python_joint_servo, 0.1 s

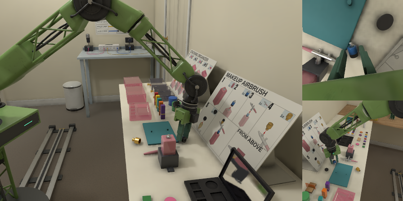R joints -12 51 84 -6 54 45, 933 165 11, -13 -11 -99, 49 86 -16, 35. Torso joints 566. Base. Camera 1017 -664 515, -24 90 -37, 97 25 0
arm.servo_j([-0.208, 0.895, 1.461, -0.096, 0.942, 0.792])
arm.gripper.move(0.035)
torso.move(0.566)
base.move(0.000, 0.000, 0.000)

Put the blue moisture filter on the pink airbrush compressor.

arm.servo_j([-0.208, 0.900, 1.465, -0.097, 0.932, 0.792])
arm.gripper.move(0.029)
